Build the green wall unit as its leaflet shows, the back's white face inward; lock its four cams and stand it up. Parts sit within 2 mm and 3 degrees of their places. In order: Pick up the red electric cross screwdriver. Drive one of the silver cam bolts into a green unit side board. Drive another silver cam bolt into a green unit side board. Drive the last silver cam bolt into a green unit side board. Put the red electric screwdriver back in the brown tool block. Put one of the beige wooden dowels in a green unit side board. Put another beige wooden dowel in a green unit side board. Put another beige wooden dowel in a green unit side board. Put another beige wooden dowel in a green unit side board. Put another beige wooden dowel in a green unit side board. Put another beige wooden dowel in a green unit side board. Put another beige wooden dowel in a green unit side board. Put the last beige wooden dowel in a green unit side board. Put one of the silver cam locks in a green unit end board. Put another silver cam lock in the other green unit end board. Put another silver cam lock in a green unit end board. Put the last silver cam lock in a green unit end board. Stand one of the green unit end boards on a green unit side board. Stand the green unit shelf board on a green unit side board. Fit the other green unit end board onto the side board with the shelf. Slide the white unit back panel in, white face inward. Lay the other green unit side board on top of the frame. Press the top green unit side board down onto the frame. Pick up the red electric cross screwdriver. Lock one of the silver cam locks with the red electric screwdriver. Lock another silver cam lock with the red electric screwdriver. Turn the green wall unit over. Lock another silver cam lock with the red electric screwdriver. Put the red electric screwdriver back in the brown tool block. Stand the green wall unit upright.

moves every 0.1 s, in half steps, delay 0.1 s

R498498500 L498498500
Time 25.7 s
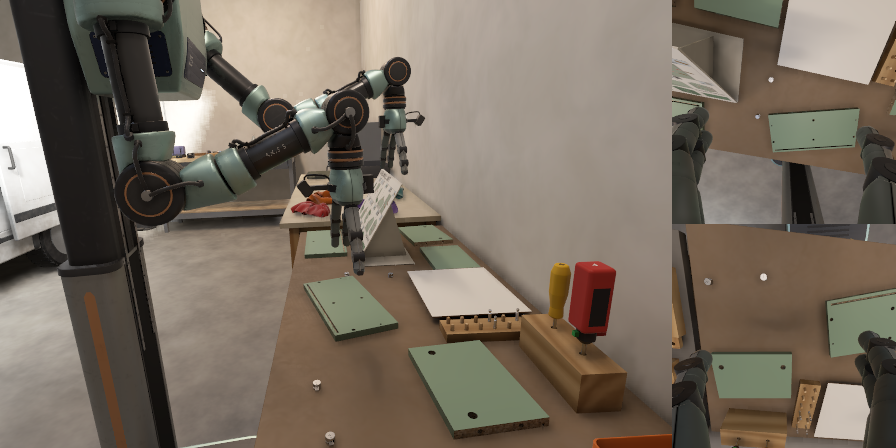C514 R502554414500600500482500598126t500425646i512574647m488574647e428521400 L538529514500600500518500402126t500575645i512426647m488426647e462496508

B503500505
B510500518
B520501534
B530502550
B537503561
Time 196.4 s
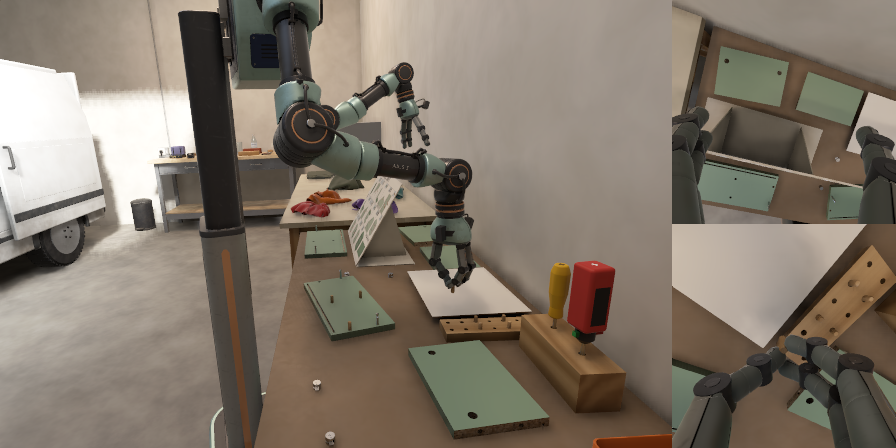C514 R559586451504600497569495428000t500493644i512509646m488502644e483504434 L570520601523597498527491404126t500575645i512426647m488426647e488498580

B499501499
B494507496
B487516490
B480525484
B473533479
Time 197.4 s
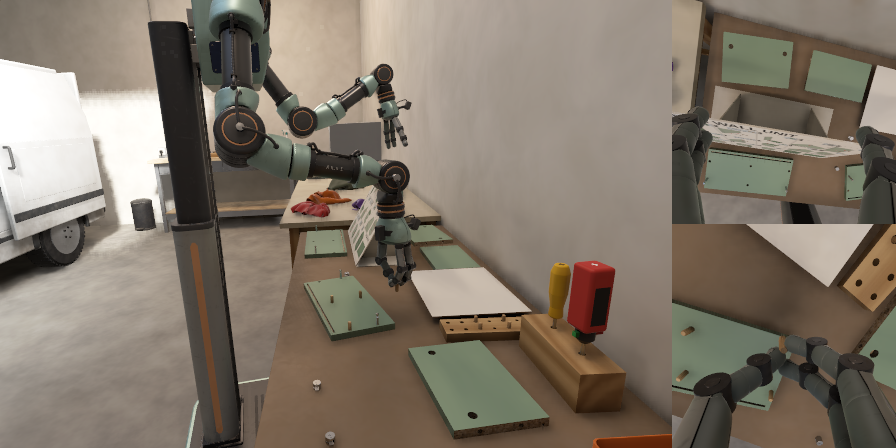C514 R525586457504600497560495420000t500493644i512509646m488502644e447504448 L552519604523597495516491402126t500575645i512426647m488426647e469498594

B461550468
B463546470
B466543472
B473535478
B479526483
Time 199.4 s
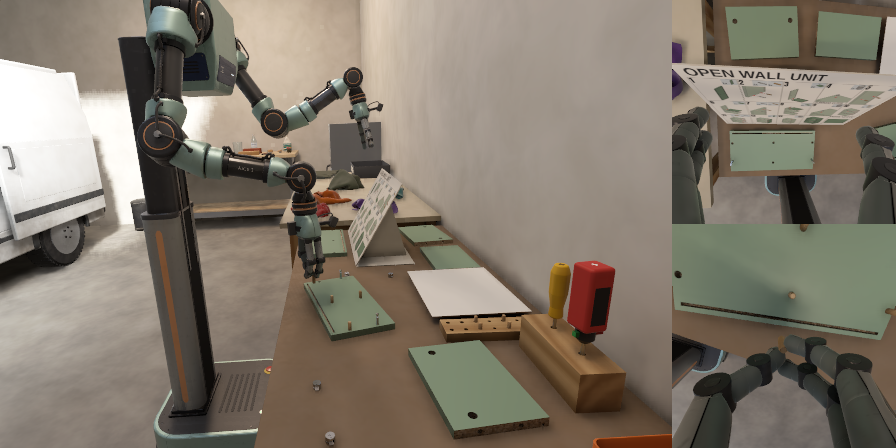C514 R480587477504600496547494412000t500493645i512508647m488501644e401506480 L529519613522597492501491400126t500575645i512426647m488426647e445498615

R500508601498502496500
R500510601498502496500
R500510599498502496500
R498510589498502498500
R499518561498502498500
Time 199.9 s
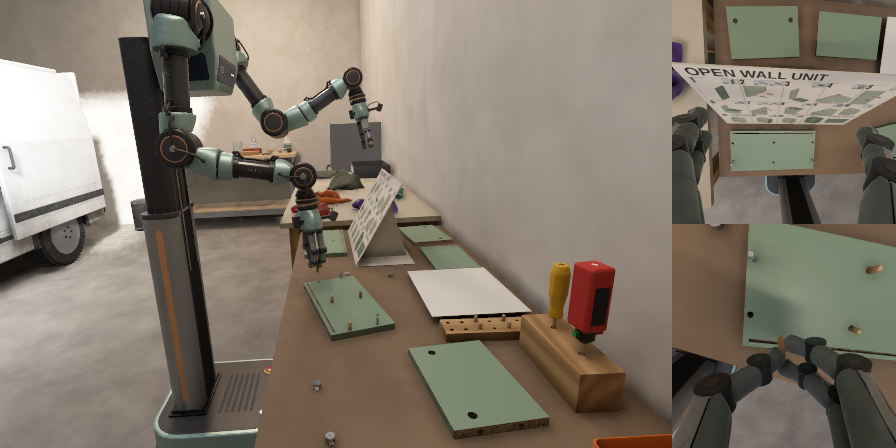C514 R481590503507600493545491411000t500493645i512508647m488501644e400511504 L529520614522597492501491400126t500575645i512426647m488426647e445498615

R498526530
R497518510
hold
hold
hold
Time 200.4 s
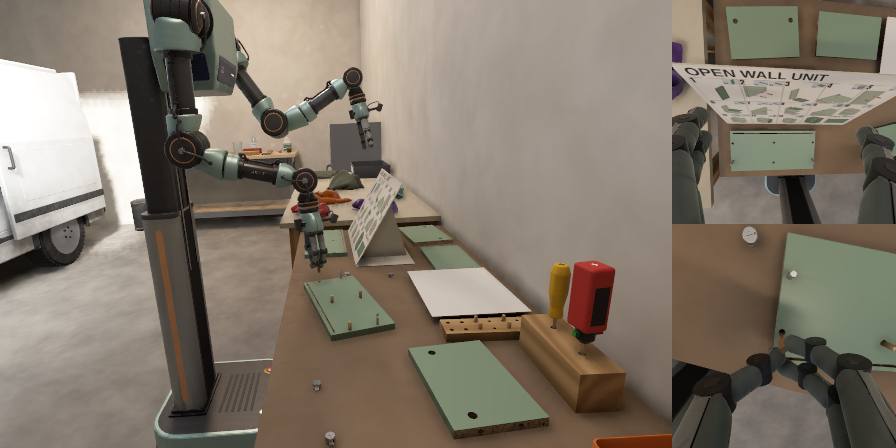C514 R481594512507599492544490411000t500493645i512508647m488501644e401511512 L529520614522597492501491400126t500575645i512426647m488426647e445498615

hold
R498512498
R500526496
R500528496
R498524496
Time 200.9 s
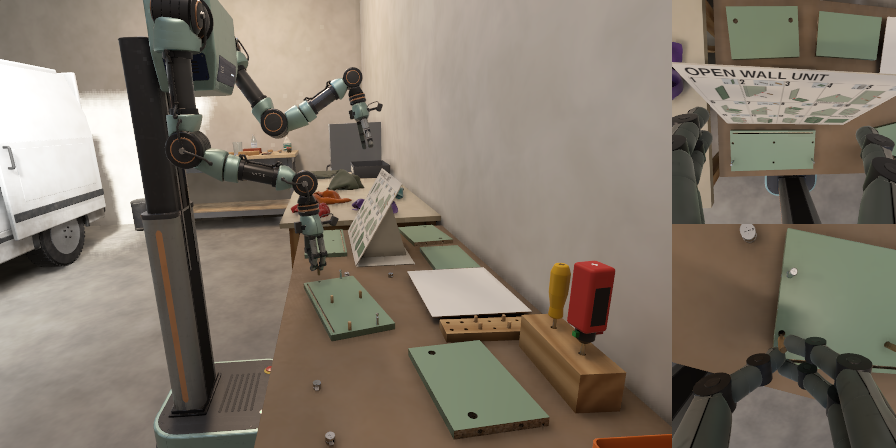C514 R481597511507599492544490411000t500493645i512508647m488501644e402511512 L529520614522597492501491400126t500575645i512426647m488426647e445498615

R498520498
R498514500 L496498500
hold
hold
hold
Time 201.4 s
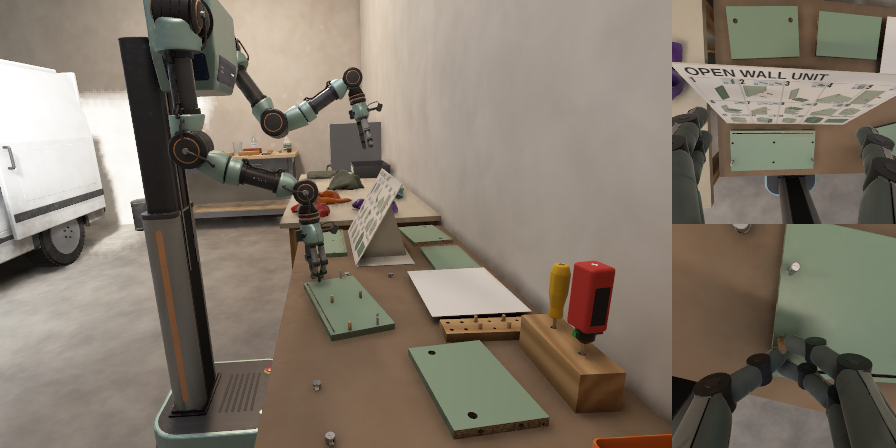C514 R481602511507599492544490411000t500493645i512508647m488501644e404511511 L529520614522597492501491400126t500575645i512426647m488426647e445498615

R500500500502500500500
hold
hold
R498506502t500509496i500487493m500495497
R498510502t500508497i500489495m500496498
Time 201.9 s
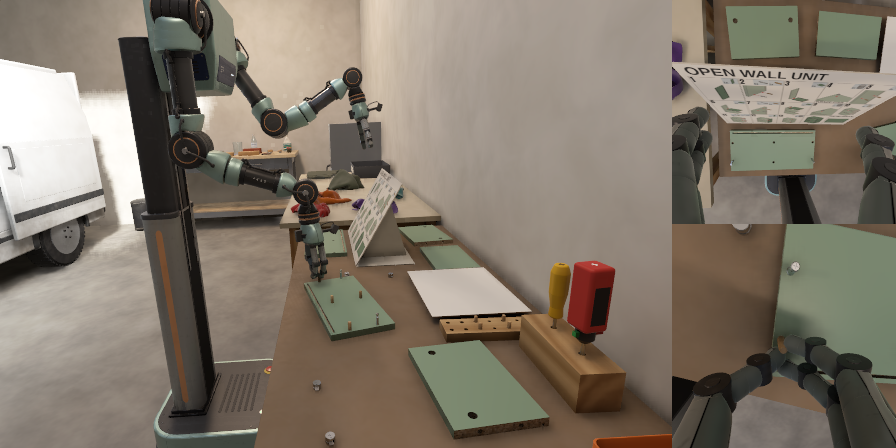C514 R481602511507599493544491411000t500493645i512508647m488501644e404511511 L529520614522597492501491400126t500575645i512426647m488426647e445498615

R498508500t500503499i500496498m500499499
R498506500t500499500i500501500m500501500
Rt500497500i500502500m500503500
Rt500496500i500503500m500504500
Rt500495500i500504500m500505500
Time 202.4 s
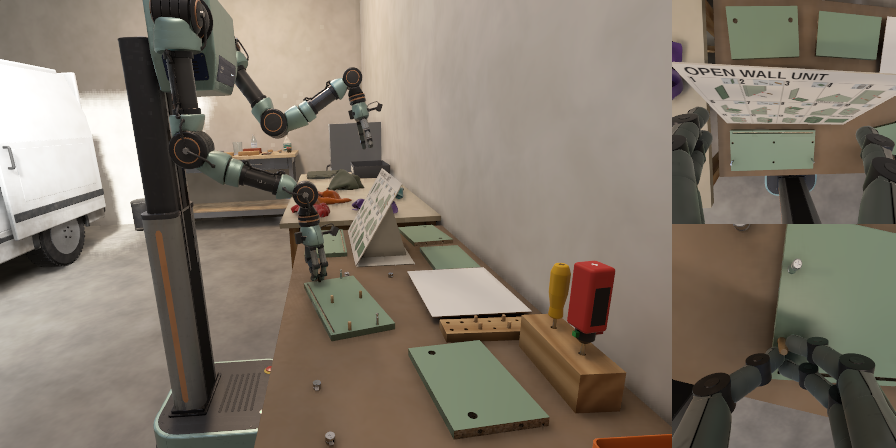C514 R481604511507599493544491411000t500491645i512510646m488502644e404511511 L529520614522597492501491400126t500575645i512426647m488426647e445498615

Rt500493500i500505500m500509501
Rt500495501m500509502
Rt500497501i500502500
Rm500505501
R498496500
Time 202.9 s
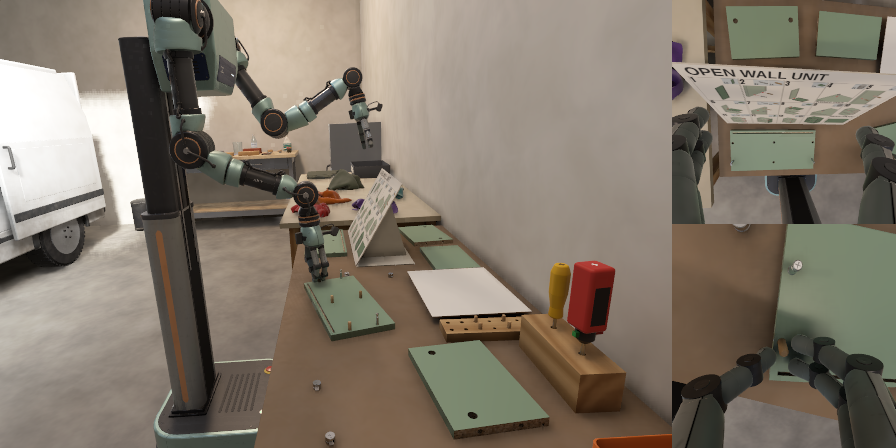C514 R481604511507599493544491411012t500484645i512515646m488512646e405511511 L529520614522597492501491400126t500575645i512426647m488426647e445498615

R498482500m500502501
R498468500
R498466500
R500470500
R505484495505500505500
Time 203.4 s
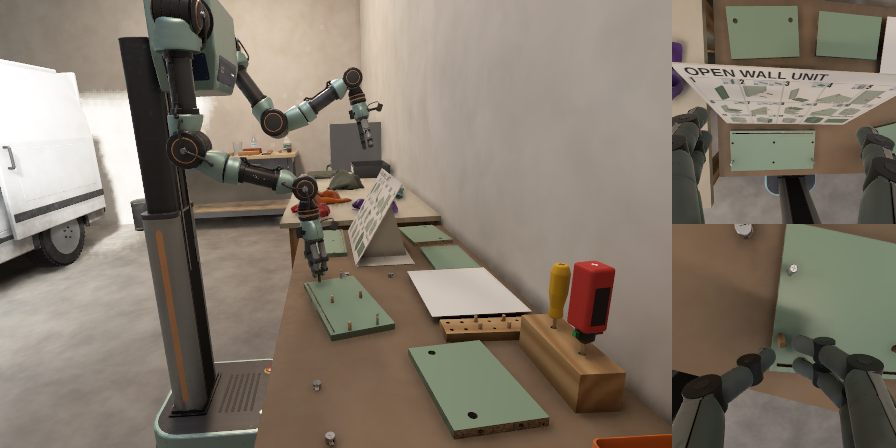C514 R481599511508599493544491411014t500484646i512515646m488515647e402511511 L529520614522597492501491400126t500575645i512426647m488426647e445498615

R515494488509500509500
R516500486509500511500
R515502488507500509500
R507508493505500505500
R500514498
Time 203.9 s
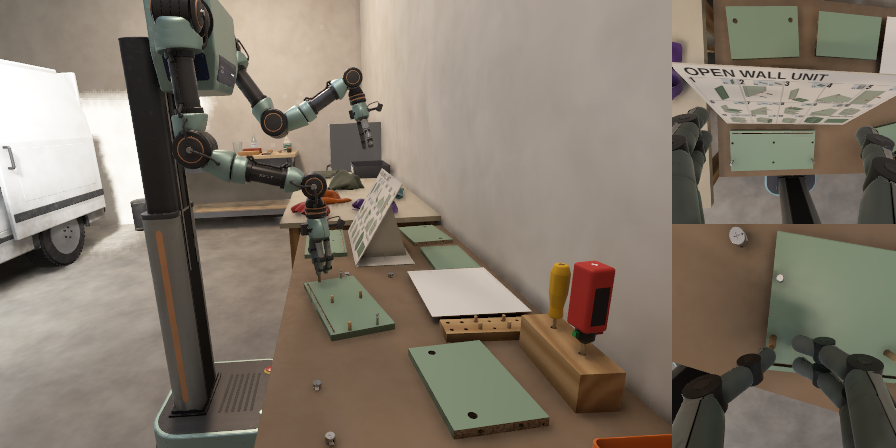C514 R484597509501600499545499410014t500484646i512515646m488515647e409511507 L529520613522597492501491400126t500575645i512426647m488426647e445498615

R496518500
R496520500
R498524498
R498524496
R500520496
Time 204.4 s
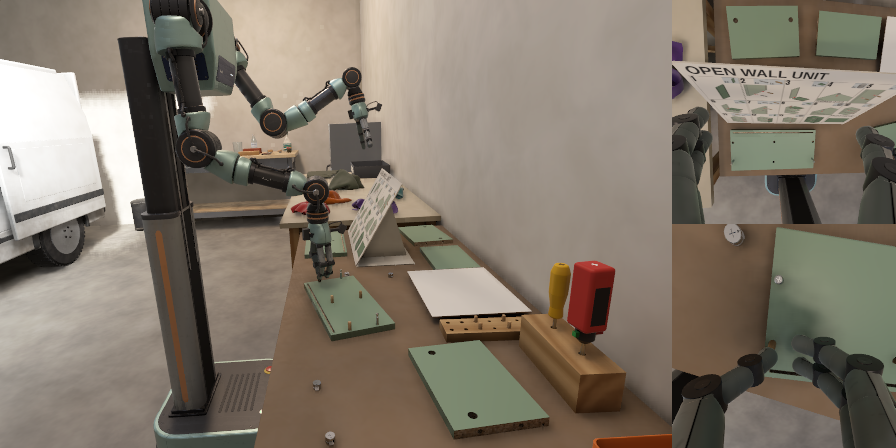C514 R484601509500600501545501410012t500486644i512515646m488515647e411511506 L528519614522597491501491400126t500575645i512426647m488426647e445498615

hold
R499516494t500497503
hold
R499512494t500496503
R497494494t500496503
R500470496498500498500t500496503
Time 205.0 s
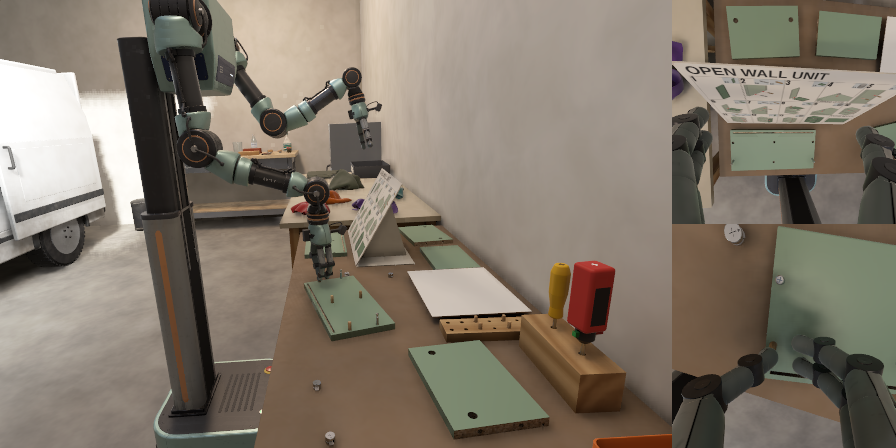C514 R484601509499600501545501411012t500486644i512515646m488515647e412511506 L528519614522597491501491400126t500575645i512426647m488426647e445498615

R506444499499498492500t500497502
R510426501500498486500t500501500
R514414502502496480500t500502499
R521406506503494475500t500502498
R527402505505494473500
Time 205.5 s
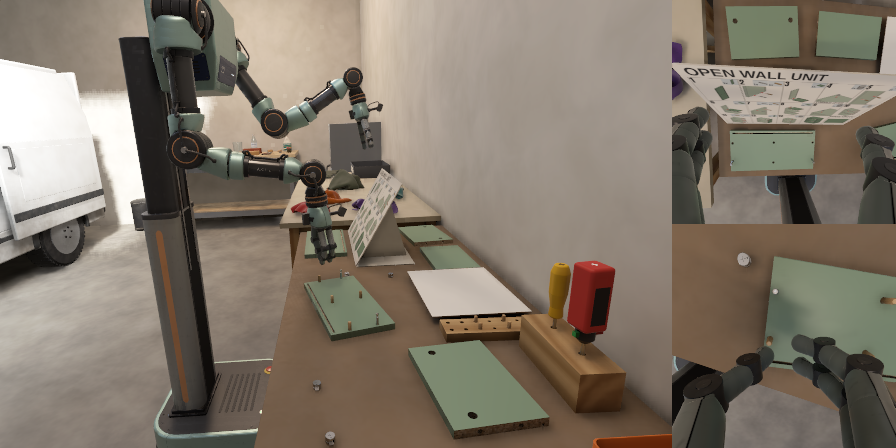C514 R487586509509600501546497411015t500483647i512515646m488515647e404511505 L529520613522597492501491400126t500575645i512426647m488426647e445498615

R531402504505494471500
R531402504505494471500
R527404505503494471500
R525402505503492471500
R525402505503492471500
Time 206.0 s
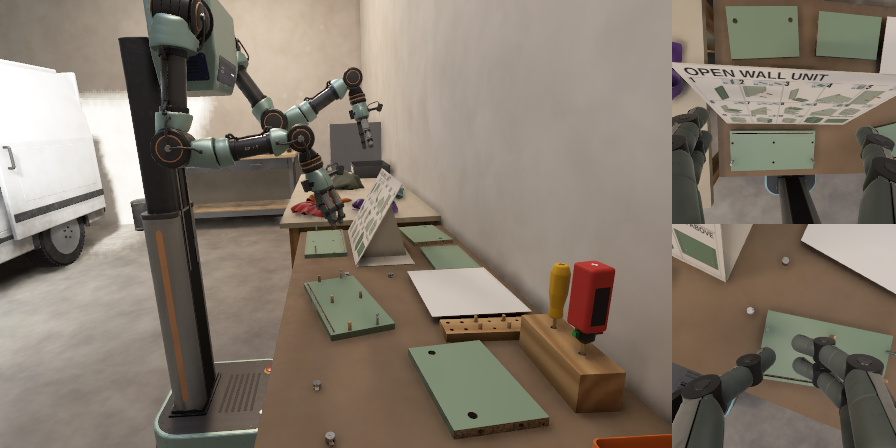C514 R496560510534594506549488414014t500484645i512515646m488515647e396510501 L529520613522597492501491400126t500575645i512426647m488426647e445498615

R525402505505494471500
R527402505505494471500
R527402505503494471500
R527402505503494471500
R527402507503494471500
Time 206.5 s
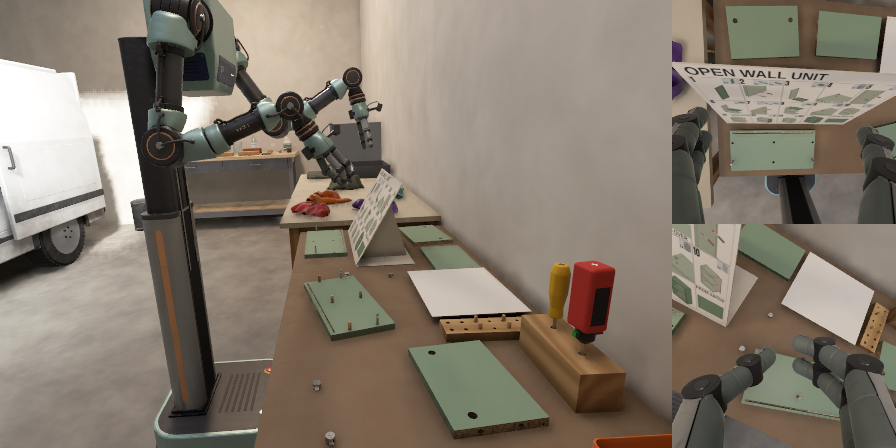C514 R503534511556582510550477417014t500484645i512515646m488515647e395509495 L529520613522597492501491400126t500575645i512426647m488426647e445498615

R525406507503494471500
R517426506501494478500
R512446503500496484500
R506470501
hold
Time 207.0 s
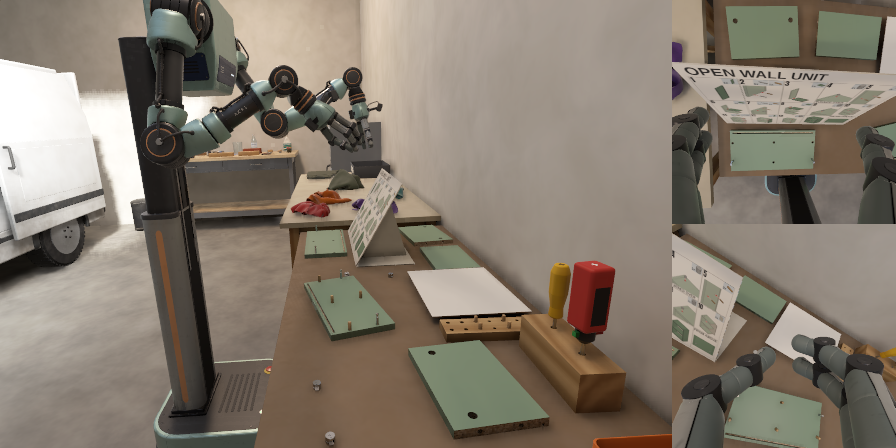C514 R510513512572568515548467419014t500484645i512515646m488515647e398508487 L529520613522597492501491400126t500575645i512426647m488426647e445498615

hold
hold
hold
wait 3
B501498499
B505493494
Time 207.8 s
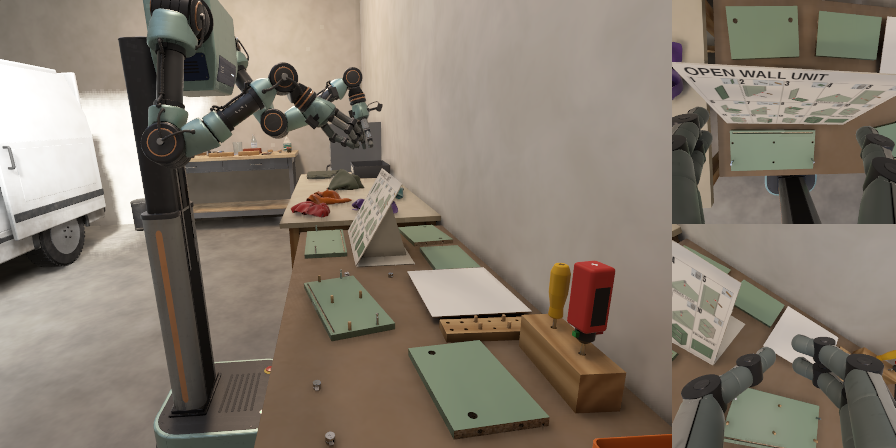C514 R510512512572567515548467419014t500484645i512515646m488515647e399508487 L529520613522597492501491400126t500575645i512426647m488426647e445498615

B510485488
B514477481
R503504492502500500500 B519468475
B524461469
B527456465
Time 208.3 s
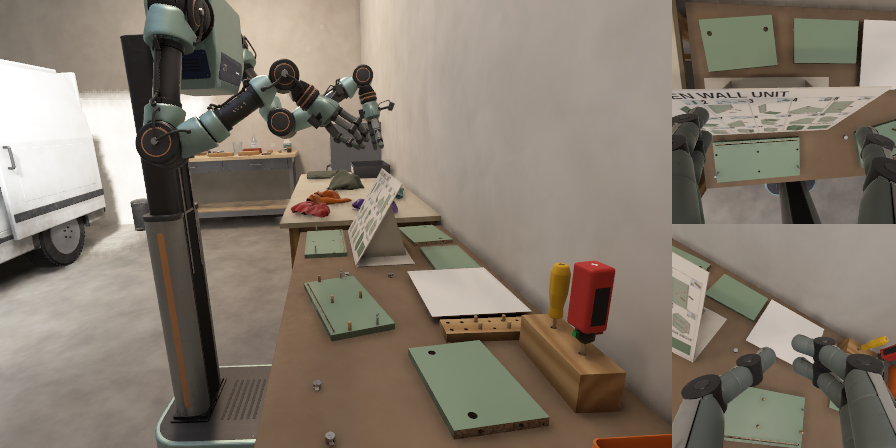C514 R514512494573567510542467416014t500484645i512515646m488515647e401508477 L539520594521597490495491401126t500575645i512426647m488426647e453498603

R497498496 B530449459
B532445456
B533444455
B535441453
B535440452
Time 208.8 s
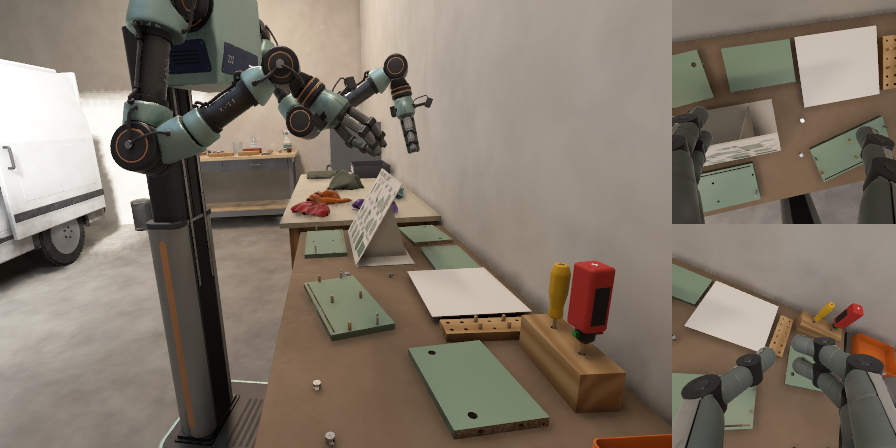C514 R518512447574567499529467410014t500484645i512515646m488515647e403508449 L558520541519597487479491403126t500575645i512426647m488426647e474498566

B536438451
B534441453
B533443454
B532446457
B529453462
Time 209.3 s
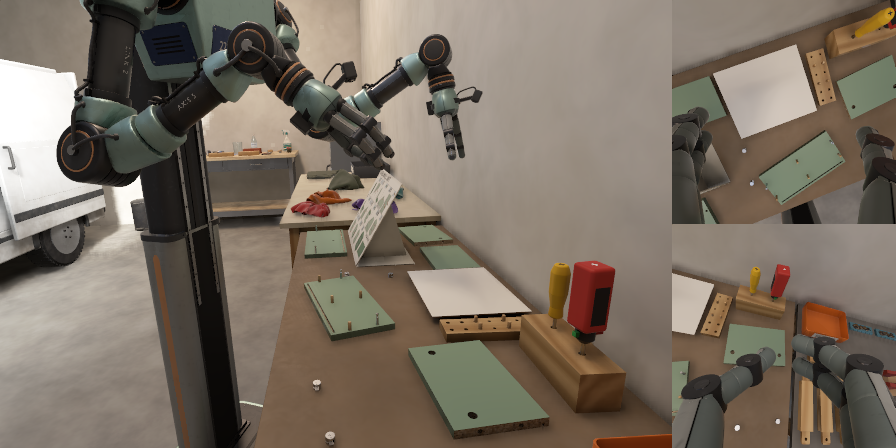C514 R513512393573567486512467406014t500484645i512515646m488515647e400508416 L569520479517597484463491408126t500575645i512426647m488426647e491498518

B525458466
B522463470
B518470476
B513479482
B508487489
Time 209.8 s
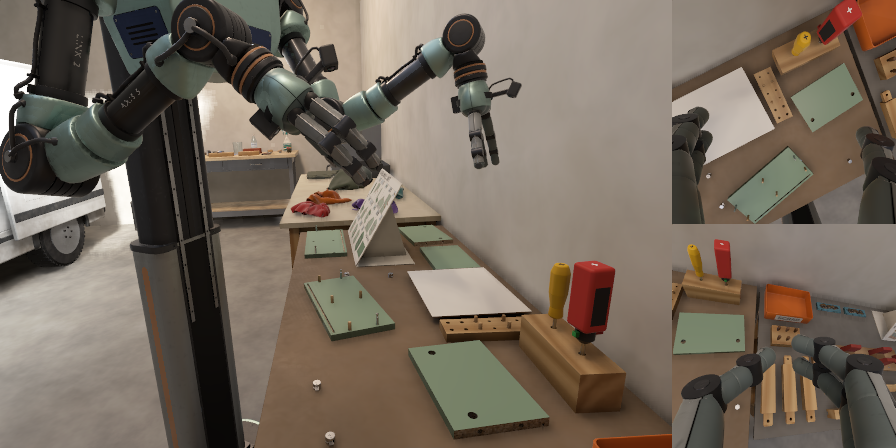C514 R505512361571567478502467406014t500484645i512515646m488515647e395508395 L570520440515597482453491412126t500575645i512426647m488426647e498498485

hold
hold
hold
hold
hold
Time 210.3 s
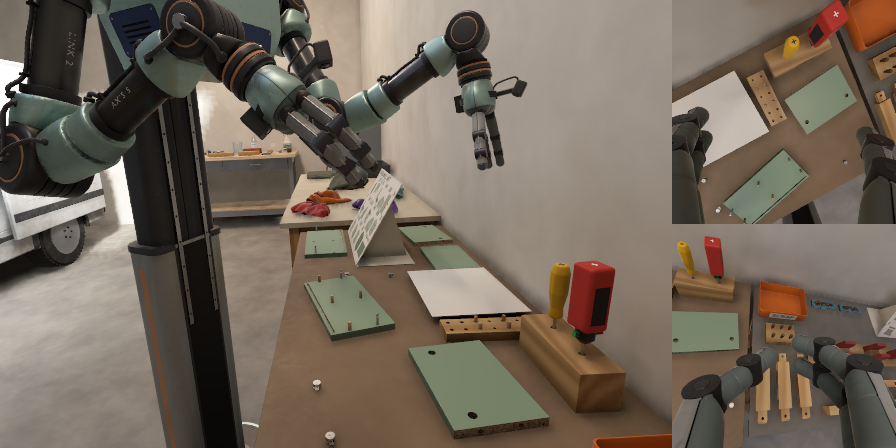C514 R504511359570567477501467406014t500484645i512515646m488515647e394508392 L570519437515597482451491413126t500575645i512426647m488426647e498498480

hold
hold
hold
hold
hold
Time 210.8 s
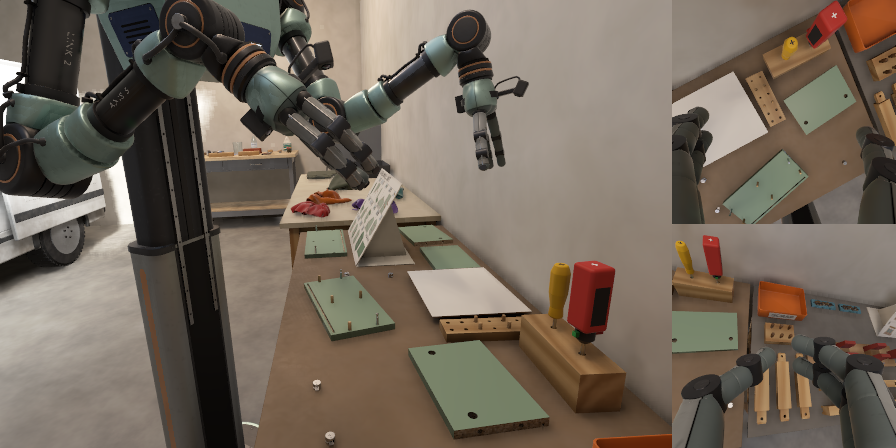C514 R504512357570567477501467406014t500484645i512515646m488515647e394508391 L570520436515597482451491413126t500575645i512426647m488426647e498498480

hold
R498502501 L498502501
R500512500e503514500 L500512500e503512500
R498526501e503530498 L498526501e502528499
R498540501e502542499 L497540502e502542499
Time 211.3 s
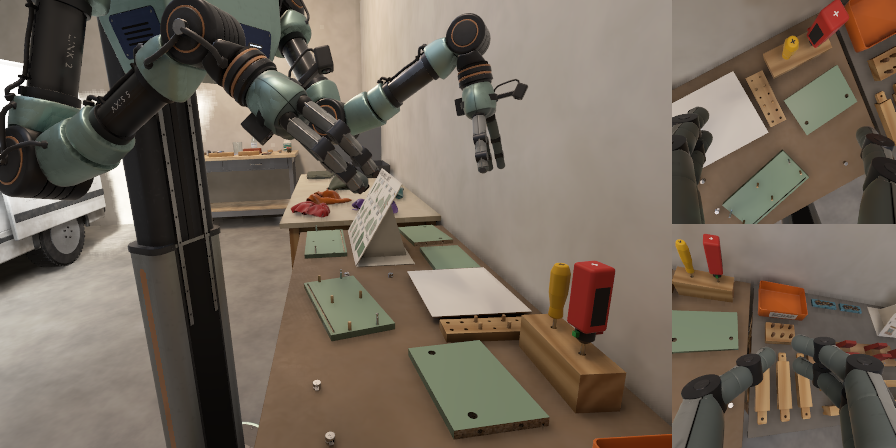C514 R504514358570567477501467406014t500484645i512515646m488515647e394509391 L570522436515597482451491413126t500575645i512426647m488426647e498499480

R498550501e498544504 L498550501e498544501
R498550501e499544506 L500550503e500544503
R498542504e501542502 L498542504e501542502
R498538504e503542500 L497540502e500540500
R497540502e503542500 L498540501e502540499
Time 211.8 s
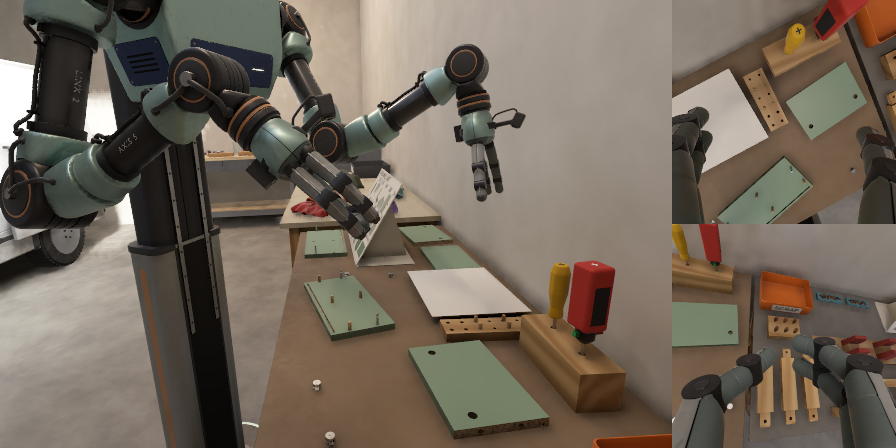C514 R504527358570567477501467406014t500484645i512515646m488515647e394520392 L570534436515597482451491413126t500575645i512426647m488426647e498511480

R498538501e503542498 L498536501e503540498
R498540501e503542498 L498538501e503540500
R498540501e503544500 L498542501e502542499
R498538501e504542499 L498540501e503540500
R498532501e506544495 L500534503e504540499
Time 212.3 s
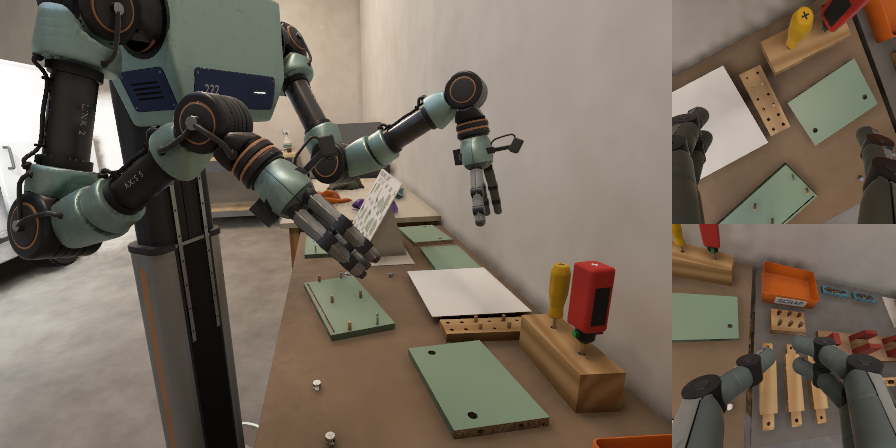C514 R504538358570567477501467406014t500484645i512515646m488515647e394531392 L570546436515597482451491413126t500575645i512426647m488426647e498522480

R500518503e507536492 L500518503e506530498
hold
L498498501
hold
hold
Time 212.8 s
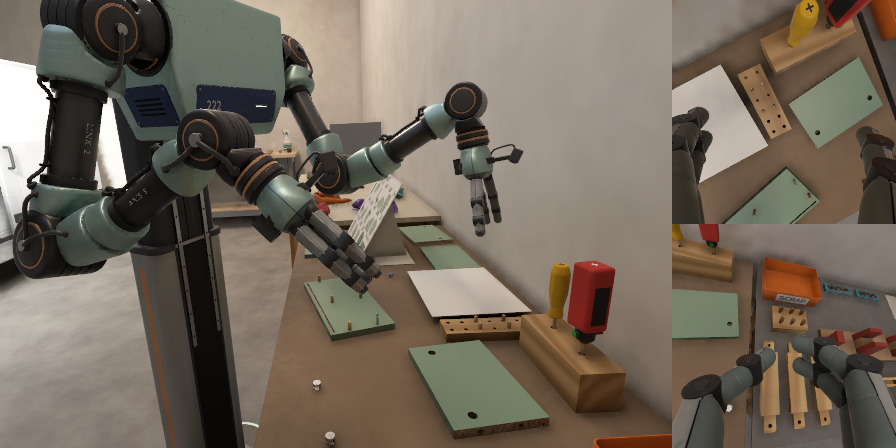C514 R504542358570567477501467406014t500484645i512515646m488515647e395538391 L571549436515597482451491413126t500575645i512426647m488426647e499528480

hold
R498500501 L498528507504500502500t500493500i500507500m500507500
L498560514508500507500t500488500i500512500m500512500
L497586520510500510500t500488500i500512500m500512500
L499598523512500509500t500490500i500511500m500511500
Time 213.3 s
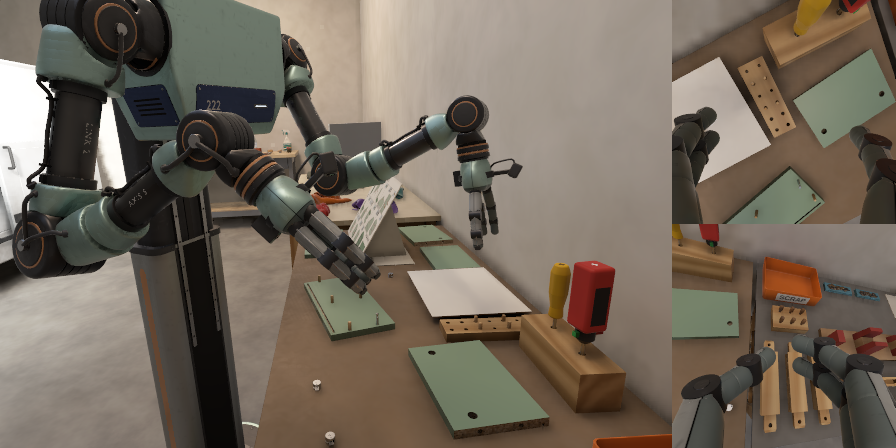C514 R504542358570567477501467406014t500484645i512515646m488515647e394538391 L570558438512598486452493413115t500567646i512435647m488435647e498529481

L496604525513500510500t500493500i500511500m500511500
L496602525513500510500t500495500i500511500m500511500
L495604524512500509500t500495500i500511500m500511500
L495596521510500507500t500494500i500511500m500511500
L496576515506500505500t500493500i500511500m500511500
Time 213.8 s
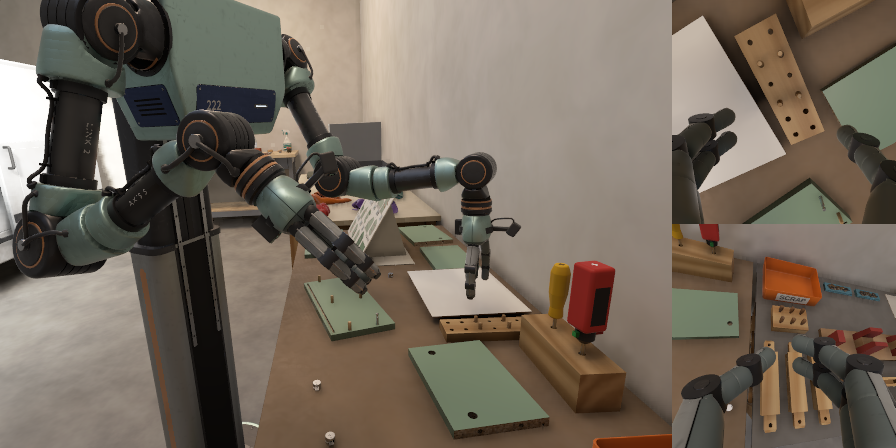C514 R504542358570567477501467406014t500484645i512515646m488515647e394538391 L569586444502600497452499412089t500556646i512450647m488450647e499530485

L497554510504500502500t500492500i500511500m500511500
L498528504t500491500i500512500m500512500
Lt500491500i500512500m500512500
Lt500491500i500512500m500512500
Lt500492500i500512500m500512500
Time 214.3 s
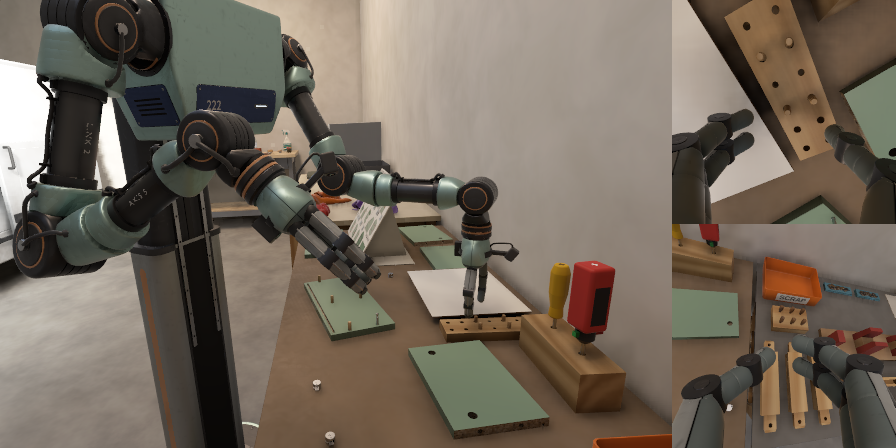C514 R504542358570567477501467406014t500484645i512515646m488515647e394538391 L569596446500600500452500412061t500545646i512467647m488467647e501529486

Lt500489500i500513500m500513500
Lt500488500i500513500m500513500
Lt500488500i500506500m500506500
Lt500487499i500506499m500506499
L497498502t500487499
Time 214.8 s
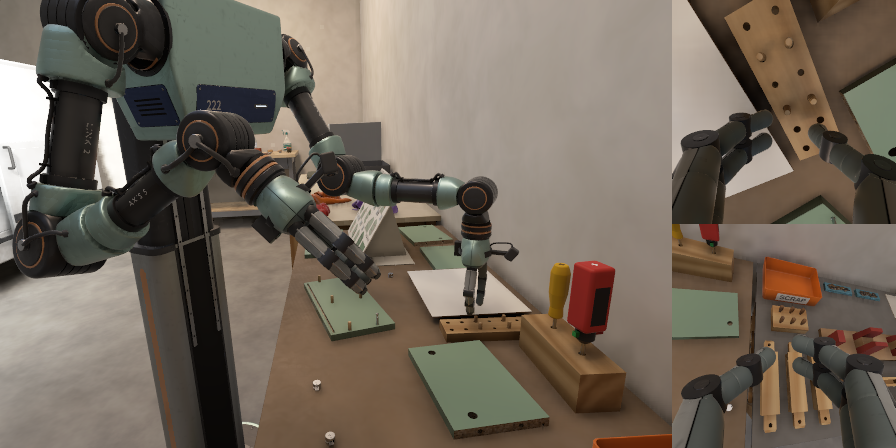C514 R504542358570567477501467406014t500484645i512515646m488515647e394538391 L569596446500600500452500412030t500529646i512482647m488482647e501530486

Lt500496499i500504499m500504499
Lt500488496i500512497m500512497
L498498501t500495500i500501500m500501500
Lt500497501
Li500496501m500496501
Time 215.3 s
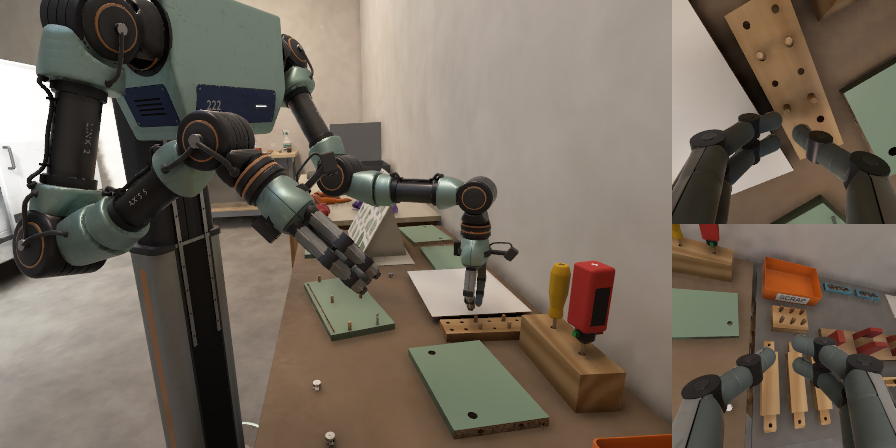C514 R504542358570567477501467406014t500484645i512515646m488515647e394538391 L569596446500600500452500412009t500515644i512490645m488490645e500530486

L500504500t500500501i500497501m500497501
L500516497500498500500
L500524497
L500524497
L499520498
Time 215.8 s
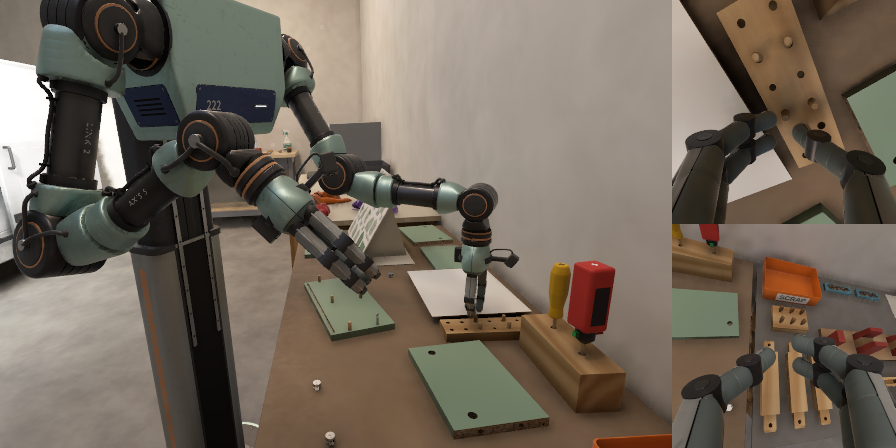C514 R504542358570567477501467406014t500484645i512515646m488515647e394538391 L569600445500600500453500412013t500516646i512486646m488486646e501529485

L498520501
L498514501
hold
hold
Lt500496500i500504500m500504500
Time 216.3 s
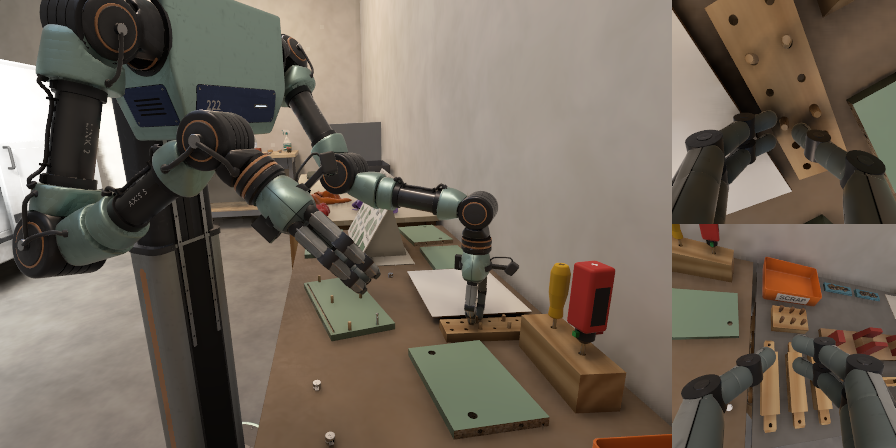C514 R504542358570567477501467406014t500484645i512515646m488515647e394538391 L570604445500600500453500412013t500516645i512486647m488486647e502528485

Lt500495500i500505500m500505500
Lt500495500
Lt500495500i500505500m500505500
Lt500495500i500505500m500505500
Lt500495500i500505500m500505500
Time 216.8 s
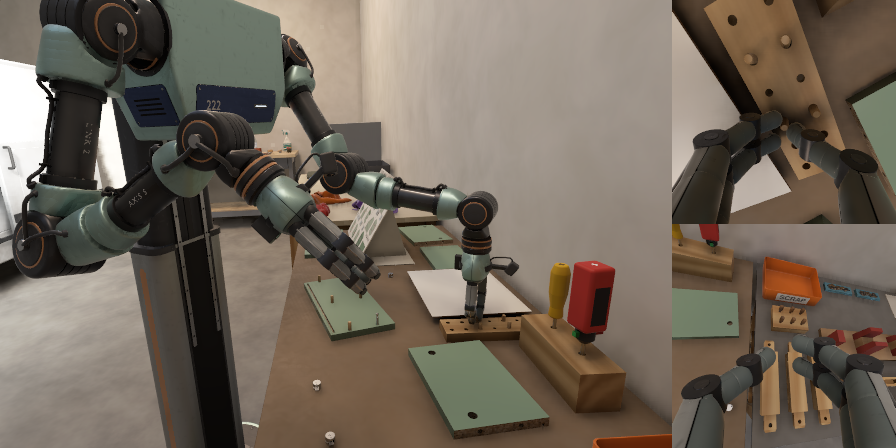C514 R504542358570567477501467406014t500484645i512515646m488515647e394538391 L570603445500600500453500412003t500510646i512490647m488491647e502528485

Lt500498499i500502499m500501499
Lt500494497i500506497m500503498
Lt500490494i500509495m500505496
Lt500489494i500510495m500506497
Li500510496m500505498
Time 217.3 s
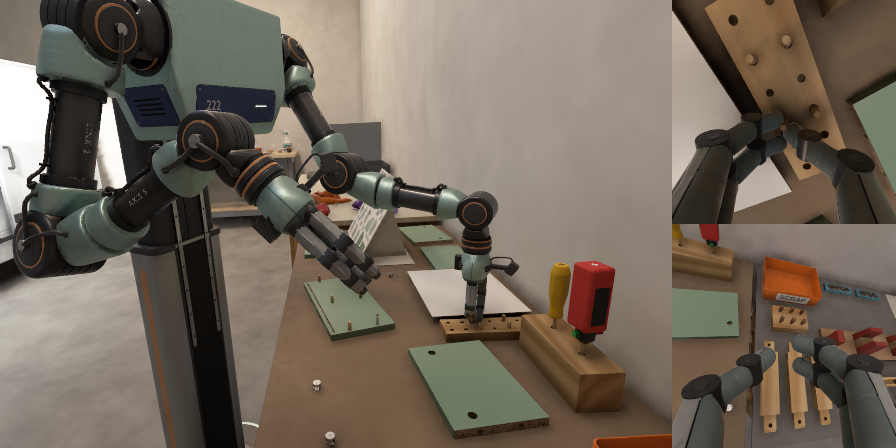C514 R504542358570567477501467406014t500484645i512515646m488515647e394538391 L570604445500600500453500412000t500508645i512491647m488497644e502528485

Lt500491496i500511496
L498498501
L498490501
L498484501
L498486501
